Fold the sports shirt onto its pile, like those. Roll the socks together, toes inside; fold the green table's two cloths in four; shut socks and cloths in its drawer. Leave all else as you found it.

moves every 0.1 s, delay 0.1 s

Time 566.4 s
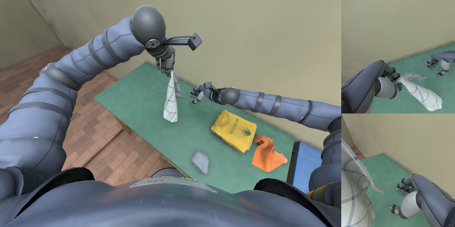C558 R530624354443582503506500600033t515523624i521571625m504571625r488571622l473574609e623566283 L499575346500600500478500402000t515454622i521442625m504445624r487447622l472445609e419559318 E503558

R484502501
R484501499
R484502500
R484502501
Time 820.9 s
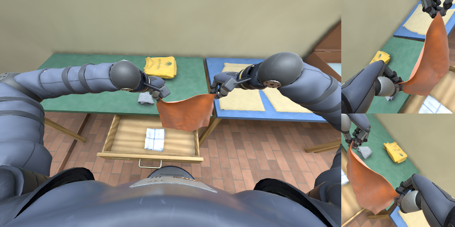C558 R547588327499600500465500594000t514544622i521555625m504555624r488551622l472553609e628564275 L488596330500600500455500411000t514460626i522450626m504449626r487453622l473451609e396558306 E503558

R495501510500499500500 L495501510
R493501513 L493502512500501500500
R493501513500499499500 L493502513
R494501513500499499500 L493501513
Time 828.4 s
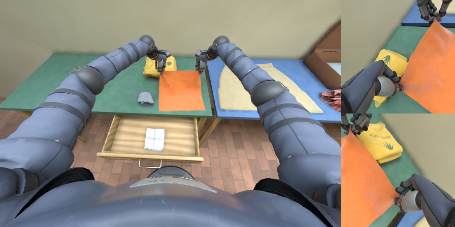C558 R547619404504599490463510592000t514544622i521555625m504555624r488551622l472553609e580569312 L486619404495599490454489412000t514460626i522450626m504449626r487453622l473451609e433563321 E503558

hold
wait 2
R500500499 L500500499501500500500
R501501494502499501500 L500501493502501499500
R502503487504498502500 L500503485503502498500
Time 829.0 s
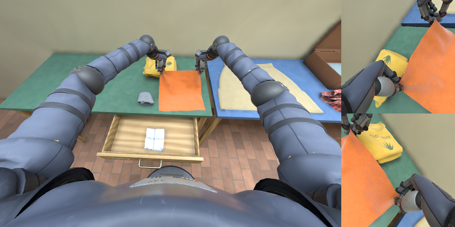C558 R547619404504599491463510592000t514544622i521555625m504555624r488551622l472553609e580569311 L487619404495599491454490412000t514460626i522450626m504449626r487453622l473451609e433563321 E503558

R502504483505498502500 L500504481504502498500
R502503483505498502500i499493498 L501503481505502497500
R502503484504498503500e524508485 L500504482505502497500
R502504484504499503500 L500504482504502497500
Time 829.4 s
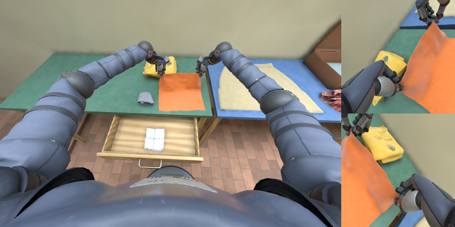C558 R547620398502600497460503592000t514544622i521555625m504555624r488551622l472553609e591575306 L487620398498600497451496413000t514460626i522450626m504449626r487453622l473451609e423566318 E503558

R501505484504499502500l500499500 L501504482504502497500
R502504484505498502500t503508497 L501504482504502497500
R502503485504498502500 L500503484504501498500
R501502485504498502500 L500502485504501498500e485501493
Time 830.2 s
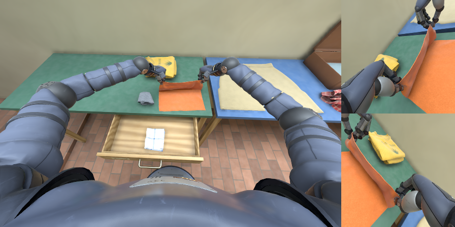C558 R549623386496599510456489589000t513544622i521555625m504555624r488551622l472552609e606581293 L487623384505599509447510416000t514460626i522450626m504449626r487453622l473451609e408571311 E503558

R501502485504498502500 L500503485503501498500
R501502485503499502500 L500503485503502498500
R501503486503499502500 L500503485503502498500
R501503486504498502500 L500503485504502497500
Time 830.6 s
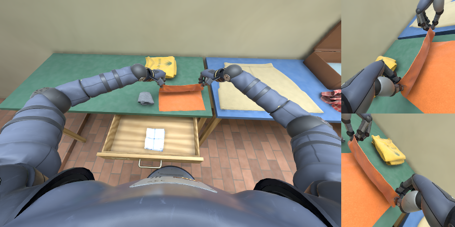C558 R549624379493599515455483588000t513544622i521555625m504555624r488551622l472552609e611583287 L488624378509599514446516417000t514460626i522450626m504449626r487453622l473451609e403573307 E503558

R501505485504498503500 L500505485504502497500
R501507484504498503500 L500507485504501497500
R502508484505498503500 L500508485505501496500
R501509485505498503500 L500509484505502496500
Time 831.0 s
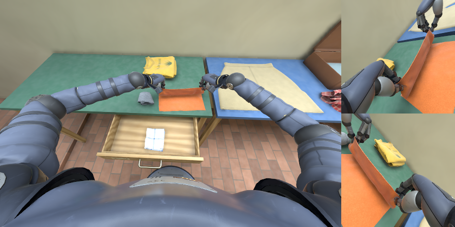C558 R549626373489597521453476585000t513544622i521555625m504555624r488551622l472552609e616585280 L488626372514597519445524420000t514460626i522450625m504449626r487453622l473451609e399577302 E503558

R501509485505499503500 L500509484505502497500
R501509484505499503500 L500509485504502497500
R501509484505498503500 L499509485504502497500
R502509485505498503500 L500509485505502496500
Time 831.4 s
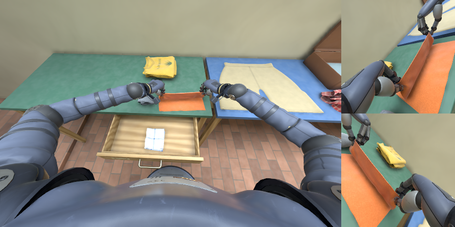C558 R550630367484595528453468582000t513544622i521555625m504555624r488551622l472552609e620588272 L488629366519595526444532423000t514460626i522450625m504449626r487453622l473451609e395583296 E503558

R501509487505498503500 L500510486505501496500e494511485
R501511488504499503500 L499511488504501497500e495510487
R501511489504499502500 L499511489503501497500
R501512490504499502500 L500512489503501497500
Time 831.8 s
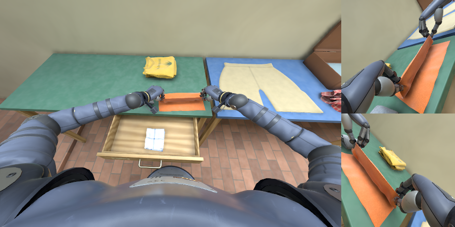C558 R550634362479592534452460578000t513544622i521555625m504555624r488551622l472552609e622590265 L488634360524592532444540427000t514460626i522450625m504449626r487453622l473451609e392588290 E503558

R501511490504499503500 L500511490504501497500
R501512489504499503500 L500511490504501497500
R501511490504499502500 L500511489504502497500
R500510490503499502500 L500511490503501497500
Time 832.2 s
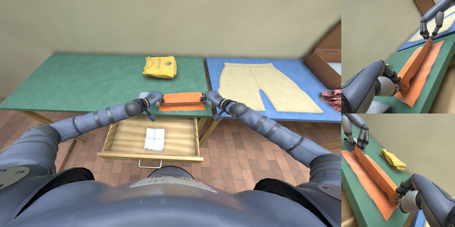C558 R550638357475589539453454575000t513544622i521555625m504555624r488551622l472552609e623593259 L488638356529589536445546430000t514460626i522450625m504450626r487453622l473451609e391594283 E503558

R500506494502499502500 L499507494502501499500
hold
hold
hold
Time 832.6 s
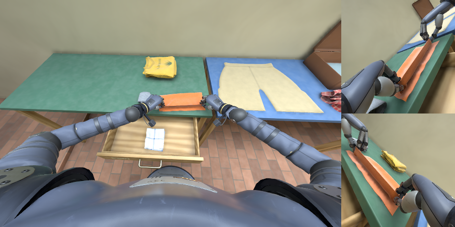C558 R550641355473587542453450573000t513544622i521555625m504555624r488551622l472552609e622595256 L488641353531587538445550433000t514460626i522450625m504450626r487453622l473451609e391597279 E503558

hold
hold
R501500499501500500500t503506499i500494498l500501500 L499500500501500499500t502483494i499507497m500504498r500499500l499499501
R501499499t502499500i500499499m501502500r500505500l500505500 L499499499t502490497i499503499m500501499r500497500l500497501
R501499499501499501500t502491502i500505500m500506501r500508499l500507500 L498499499501500499500t501504498i499489501m500491499r500489500l499490501
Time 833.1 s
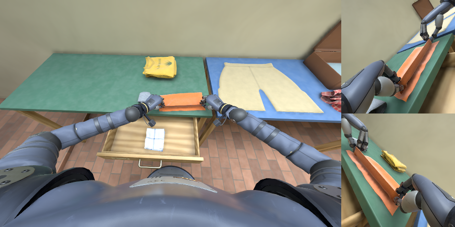C558 R550641355473586542453450573000t513544622i521555625m504555624r488551622l472553609e622595255 L488641353532587539445550433000t514460626i522450625m504450626r487453621l473450609e391598278 E503558

R501499499501499501500t501490502m500505501r500508500l500507500 L498499499t501499498i499496500m500497499r500494500l500495500
R501499499501499501500t501485502i500510500m500508501r500509500l500509500 L498500499501501499500t501508499i500488499m500489500r500492500l500491500
R501499499t500493501i500505500m500504500 L499499499t500504500i500496499m500497500l500496499
R501499499501499501500t500493500i500507500m500506500r500507500l500508500 L498499499501501499500t500511500i500489499m500490500r500491500l500490500
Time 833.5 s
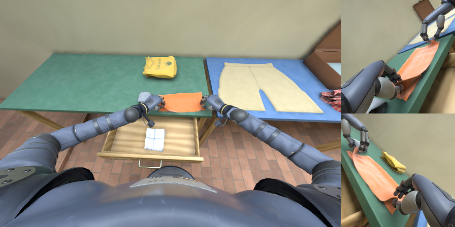C558 R551641354471586543453448571012t515534624i521560625m504561625r488560622l472561609e623594255 L488641353533586540446552434002t515461624i521444625m504444625r487445621l472443610e390598277 E503558

R501499499i500503500m500503500 L499499499501501499500t500504500i500497500m500497500r500494500l500495500
R502499499502500500500t500495500i500505500m500505500r500506500l500506500 L498500499501501499500t500509500i500492500m500491500r500490500l500491500
R501499499502500501500 Lt500504500i500497500m500496500r500495500l500495500
R501499499501499501500t500495500i500505500m500505500r500505500l500505500 L499499499501500499500t500508500i500493500m500493500r500492500l500492500
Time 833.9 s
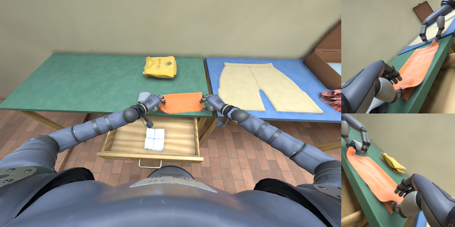C558 R551640354470585544452447570024t515527624i521567625m504566625r487567622l472569609e624593254 L487640352535585540445553435019t515470624i521436625m504436625r487436621l472434610e390598276 E503558

R501500499 L499498499502500499500t500504500i500497500m500497500r500497500l500496500
R501499499501499501500t500495500i500505500m500505500r500505500l500505500 L498499499501501499500t500507500i500493500m500494500r500493500l500493500
Rt500496500m500504500 L498500499501501499500
R501500499 L499500499
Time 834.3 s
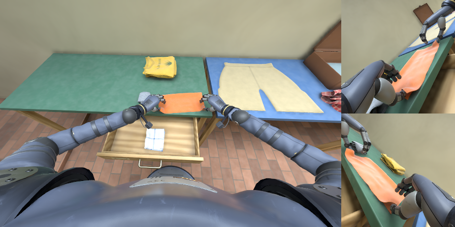C558 R552640353468584545452445569034t515522624i521572625m504572625r487572622l472574609e624592254 L486640352536583542446555437033t515477624i521429625m504429625r487429621l472427610e389599274 E503558

R500500499501500500500
hold
hold
R504500498i500501500l500501500 L496499499m500499500
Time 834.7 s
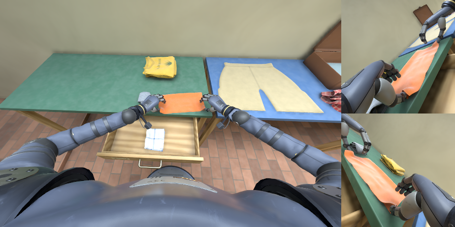C558 R552640353468583546452444568040t515519624i521574625m504574625r487575622l472576609e624593253 L486640352537583542446556437040t515481624i521426625m504426625r487425621l472423610e389599273 E503558

R507499495t500499500m500501500r500501500 L493498498t500501500i500499500r500499500l500499500
R509499493 L491498498
R509499493t500498500i500502500m500502500r500502500l500502500 L492498498t500502500i500498500m500498500r500498500l500498500
R507496495498498499500 L494495498499502501500r500499500
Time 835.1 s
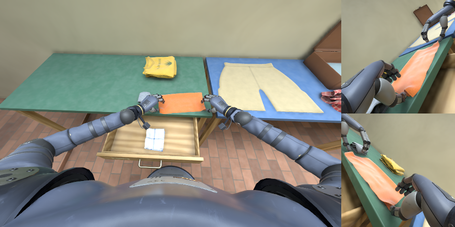C558 R554640352468583546452444568041t515519624i521575625m504575625r487576622l472577609e626591252 L484639351537583542446556437041t515481624i521425625m504425625r487424621l472422610e387598272 E503558

R506493497497496498500t500498500i500502500m500502500r500502500l500502500 L494492498497504503500t501502500m500498500r500498500l500498500
R506491499496495497500 L495490499496505503500
R507492499496495497500t500497500i500503500m500502500r500503500l500503500 L495490499496505503500t500503500i500497500m500498500r500497500l500498500
R505491501496494497500i500502500m500502500 L498491499496505504500m500498500
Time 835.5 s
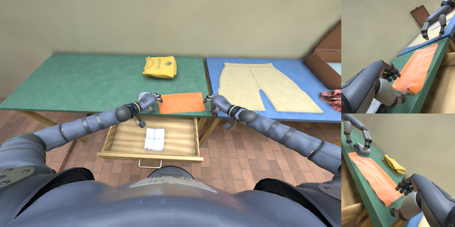C558 R557637350468585541448448568045t515517624i521577625m504577625r487577622l472579609e630581255 L481636350536585538441552438045t515483624i521424625m504423625r487422621l472420610e383590276 E503558

R501492503496494497500 L501492500497506504500
R500491505496494496500t501497500i500502500m500503500r500502500l500502500 L502492501497506504500t500503500i500498500m500497500r500498500l500497500
R498492505496494495500m500502500 L503492501496506505500
R499491506495493495500 L504491500496507505500
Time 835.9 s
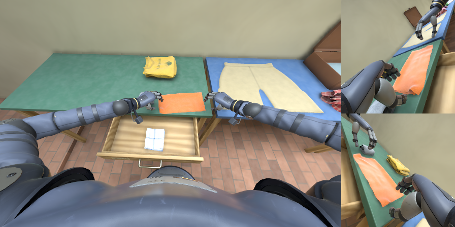C558 R558634351469589534440454565050t515515624i521579625m504579625r487580622l472582609e632565266 L481633350534589531433546441050t515486624i521421625m504421625r487420621l472418610e382579283 E503558

R499490505495492495500t500498500i500503500m500502500r500503500l501502500e489457531 L504491499496508505500t500502500i500497500m500498500r500498500l500498500
R500488507495492494500r500502500e484454531 L504490500495509506500e503478514
R498489507494491494500t500497500i500504500m500503500r500504500l500503500e479454532 L504488500495509506500t500503500i500496500m500497500r500496500l500497500e513448529
R499487509494491494500i500502500r500502500l500502500e476457529 L505488499494510506500e522430535
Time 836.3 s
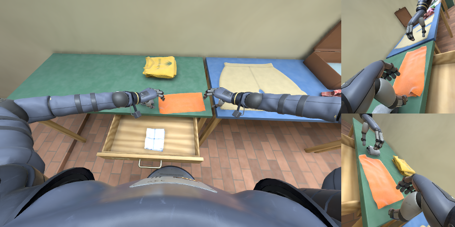C558 R557630353473593525430463561055t515512624i521582625m504582625r487583622l473585609e628547278 L482630350529593522424537446055t515488624i521418625m504418625r487418621l472415610e383567291 E503558

R500489507495492494500e481470520 L501488502495509507500e524430531
Re490485510 L499493502e516461514
R500499500499499499500
hold
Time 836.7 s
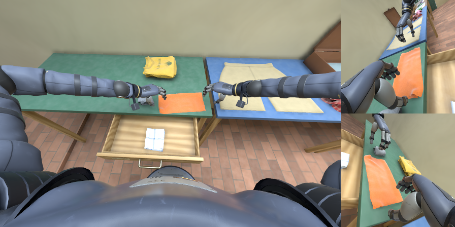C558 R558626355477596516421472555059t515510624i521584625m504584625r487584622l472587609e621534286 L483626350524596513416528453059t515490624i521416625m504416625r487415621l472413610e390545302 E503558

hold
R500500500
hold
L502500500
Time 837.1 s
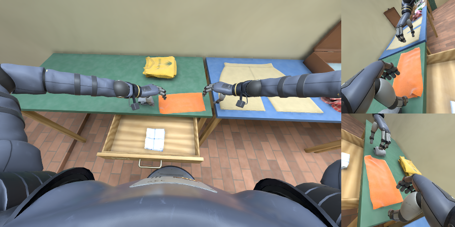C558 R558626355477596516421472555059t515510624i521584625m504584625r487584622l473587609e621534287 L484626350524596513416528453059t515490624i521416625m504416625r487415621l472413610e391544303 E503558

hold
hold
hold
R493500510499494498500t500499500i500501500m500501500r500501500l500501500e487497514 L509500500499504502500t500501500m500499500
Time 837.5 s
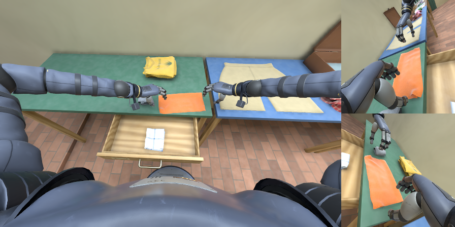C558 R558626355477596516421472555059t515510624i521584625m504584625r487584622l473587609e621534287 L484626350524596513416527453059t515490624i521416625m504416625r487415621l472413610e391545303 E503558

R486500520498487495500t500497500i500502500m500503500r500502500l500502500e473495528 L517501501498508505500t500503500i500498500m500498500r500498500l500498500
R483500525497484494500e467497532 L521501503498510506500
R483501525497485494500t500497500i500503500m500503500r500503500l500502500 L519502504498510506500t500503500i500497500m500497500r500497500l500498499
R483499524498485494500 L519501502498510506500e552467518
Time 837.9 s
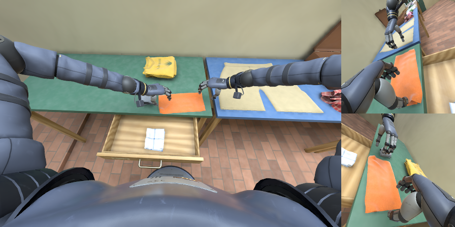C558 R552626363481598509411479541064t515508624i521586625m504586625r487586622l472589609e612533296 L490626350519598508410521463063t515492624i521414625m504414625r487413621l472411609e403534310 E503558

R483498522498485495500t500497500i500503500m500503500r500503500l500502499e466508525 L519499501498510505500t500503500i500497500m500497500r500497500l500498499e544479513
R483499522498485495500e469516522 L519500501498510505500l501500500e535490509
R482501522498486495500i500502500r500502500l500502499e468519520 L519502502498510506500m500498500e530496508
R479503515499489495500e473515515 L519504502499507505500l500501501
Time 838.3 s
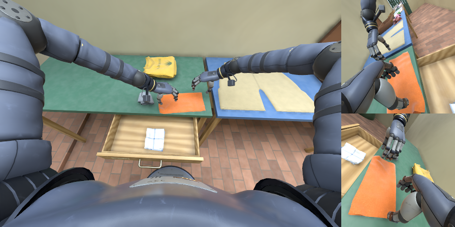C558 R545626373488599502403488520069t515505624i521589625m504589625r487589622l473588609e597536307 L498627351512599503404513476069t515495624i521411625m504411625r487410621l473410609e422524317 E503558

R477506506500492496500t500498500i500502500m500501500r500502500l499505498e481513510 L518505501499505503500t500502500i500499500m500498500r500499500l500499500
R476507501500494498500e485513507 L518505500499504502500l499497499
R476505502501494498500m500502500e485513507 L519505501500503502500i500498500r500498500
R476507502500494498500e483513507 L518506501500503503500e520506504
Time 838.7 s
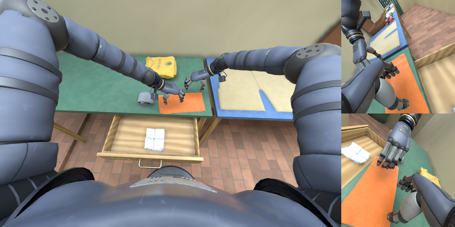C558 R536628375493600500401493509072t515503624i521591625m504590625r487591622l473589609e587542312 L506629351508600501402508484072t515497624i521410625m504409625r487410621l473409609e433525319 E503558

R476507502500494498500t500499500i500501500r500501500l499505498e482512506 L517506502500504503500t500501500m500499500l499497499
R475507502500495497500e482513506 L517506502500504502500
R475506502500494497500t500498500i500501500m500501500r500502500e480514505 L518505501500504502500t500502500i500499500m500498500r500499500l499496499e512503500
R476506502500494498500e478515505 L518505500500504502500e520506502
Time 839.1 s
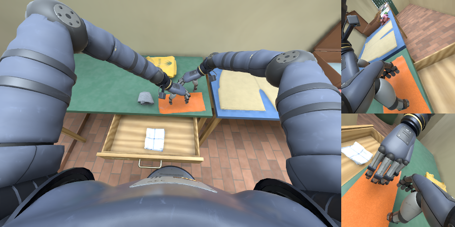C558 R525631376497600500400497500074t515502624i521591625m504591625r487592622l473590609e579547315 L514631352504600500401504489074t515498624i521409625m504409625r487408621l472408608e442526320 E503558

R478508502500495498500t500499500e479516504 L517506501500504502500e521506502
R486513501500497498500e486519501 L511513501e511512502
R495517500e493519499 L504517501e501518503
R500520500 L500520500e496521504
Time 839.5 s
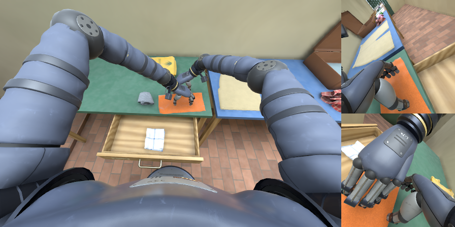C558 R518636377499600499400499494076t515501624i521592625m504592625r487593622l473590609e571555316 L519636352501600500400501494076t515499624i521408625m504407625r487408621l472406607e449531321 E503558

R500518500 L499518500e495519503
R499511500 L499511500e498512502
R500504500 Le498505501
hold
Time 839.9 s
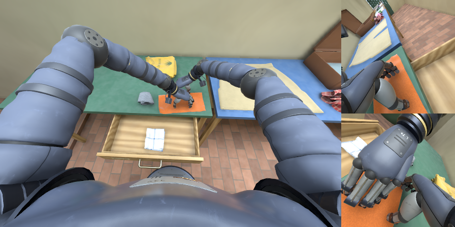C558 R518642377499600499400499494076t515501624i521592625m504592625r487593622l473590609e568561316 L519642352501600500400501494076t515499624i521408625m504407625r487408621l472406607e448538322 E503558

L500500499
hold
R500503500 L500503500
R500506500 L500507500
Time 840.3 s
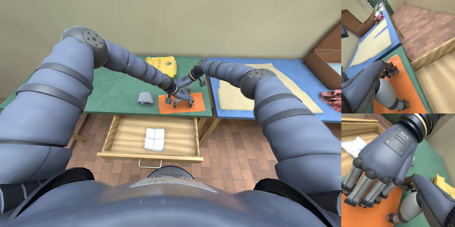C558 R518642377499600500400499494076t515501624i521592625m504592625r487593622l473590609e568562316 L519642352501600500400501494076t515499624i521408625m504407625r487408621l472406607e448538323 E503558

R500508500 L500509500e499510501
R500508500 L500507500e498509501
R500507499 L500504500e499506501
L500502500e499502500
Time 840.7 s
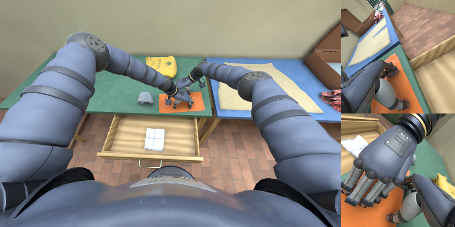C558 R518645377499600500400499494076t515501624i521592625m504592625r487593622l473590609e567564316 L519645352501600500400501494076t515499624i521408625m504407625r487408621l472406607e447541323 E503558

Le499502500
Lm501500500
Rm501500500
Rt501502500i500499500m501499500r500499500l500501500 Lt501497500i500503500m501501500r501501500l500503501
Rt501505500i500497500r500493500l500498500 Lt501495501r501507500l501506502
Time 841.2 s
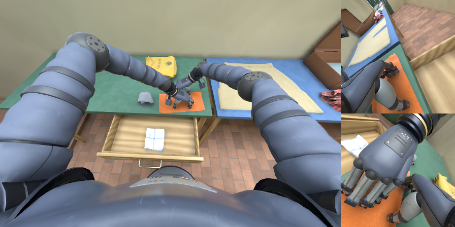C558 R518645377499600500400499494076t515501624i521592625m504592625r487593622l473590609e567564316 L519645353501600500400501493076t515499624i521408625m504408625r487408621l472406607e447542323 E503558

Rt501512500i499494500m500497500 Lt501488501i500507501m500503500
R500501500t501519500i499490500m500494500r500494500l500497500 Lt501481500i500510501m500505500r500506500l500504501e497502500
Rt501519499i500490500m500493500r500496500l500497500 Lt501480499i499509500m500505500l500502500
R500502500500500501500t501517499i500490500m500492500r500494500l500495500 Lt501483499i499508500m500506500r500503500l500503500e494505500
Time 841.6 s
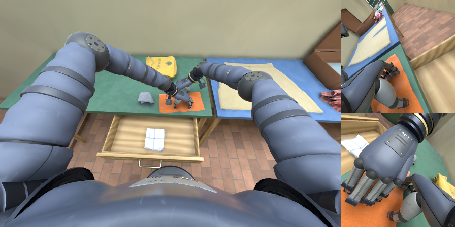C558 R518645377499600500400499494063t515510624i521586625m504590625r487587622l473588609e567564316 L519645353501600500400501493064t515492625i521414626m504410625r488414621l473412609e447542323 E503558

Rt500510499i500492500m500492500r500492500l499495500 Lt501488498i500508499m500508500r500507500l500507500
Rt500504500i500496500r500494500l500495500 Lt500494499i500507499m500508500r500509500l500509500
Rt499497500i500499500r500497500 Lt500499500m500507500r500509500l499506500e497503500
Rt499490501i500504500m499500500r500502500l500501500 Lt500502501i500502500m500503500r500505500l500504500
